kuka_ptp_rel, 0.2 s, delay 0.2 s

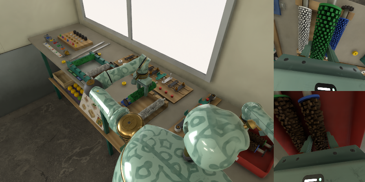R joints 100 5 -99 60 124 -99 -8, 586 -24 33, -1 -1 -100, -100 -5 1, 47. L joints 115 91 -95 107 -130 123 -26, 390 504 133, 0 -1 -100, -1 100 -1, 47. Torso joints 267. Base. Camera -200 -115 888, 50 57 -66, 74 -67 -2

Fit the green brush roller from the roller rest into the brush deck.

R: PTP_REL {A1 -0.51, A2 -0.13, A3 0.00, A4 -0.41, A5 -0.51, A6 0.35, A7 -0.37}
R: GRIP(29.7)
L: PTP_REL {A1 0.00, A2 -0.05, A3 -0.01, A4 -0.02, A5 0.00, A6 0.00, A7 0.03}
L: GRIP(30.3)
